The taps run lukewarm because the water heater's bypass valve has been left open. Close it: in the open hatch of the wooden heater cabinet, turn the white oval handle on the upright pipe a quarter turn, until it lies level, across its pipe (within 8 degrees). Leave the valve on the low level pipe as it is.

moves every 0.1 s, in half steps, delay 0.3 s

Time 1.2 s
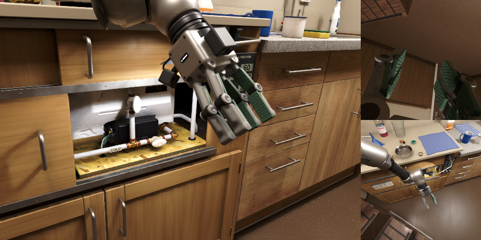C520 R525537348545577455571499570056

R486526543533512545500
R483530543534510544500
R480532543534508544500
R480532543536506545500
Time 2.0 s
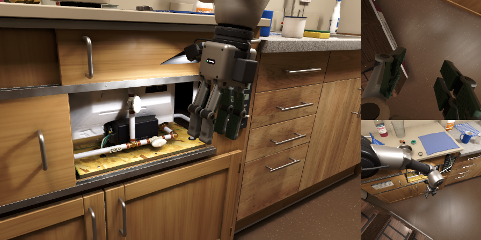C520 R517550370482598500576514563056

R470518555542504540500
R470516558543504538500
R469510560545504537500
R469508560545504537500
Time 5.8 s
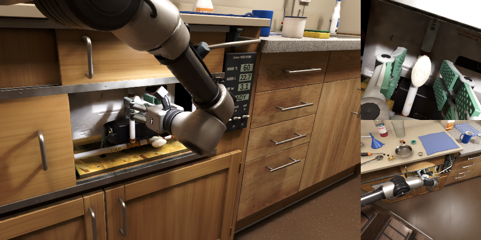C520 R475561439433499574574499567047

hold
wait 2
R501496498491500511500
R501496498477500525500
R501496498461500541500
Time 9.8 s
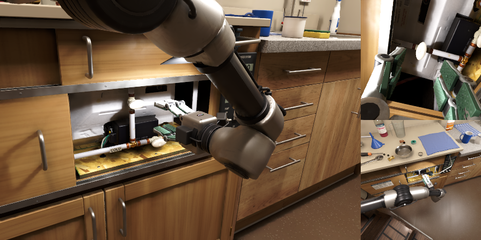C520 R495562416434500575498600499056

hold
hold
hold
hold
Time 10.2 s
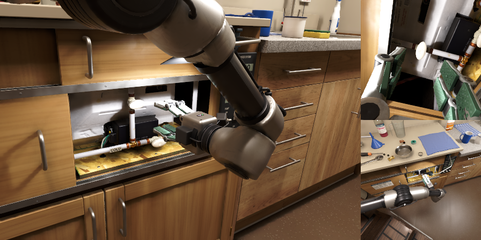C520 R495562416434500575498600499056

hold
hold
hold
hold
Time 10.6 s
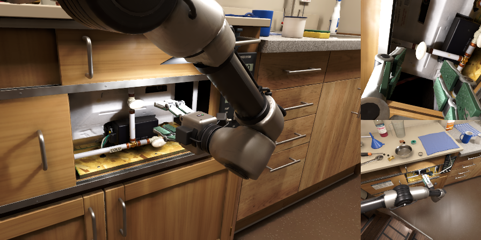C520 R495562416434500575498600499056

done
